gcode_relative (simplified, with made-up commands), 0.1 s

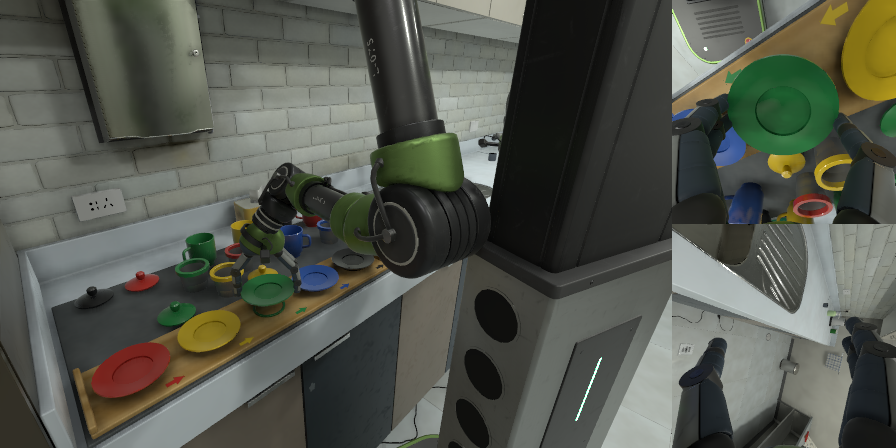R 425 -456 253, 70 -48 -52, 43 -30 85, 126, tips 0 -75 146, 12 74 147, -12 74 147. L 286 323 72, 0 0 -100, 22 98 0, 108, tips 0 63 146, 12 -62 147, -12 -62 147. Base. Camera -343 418 482, 85 -35 -39, -39 -92 -1

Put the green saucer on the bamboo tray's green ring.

T2 G91 G1 X0.9 Y0.1 Z-1.5 A0.0 B0.0 C0.0 S92.7
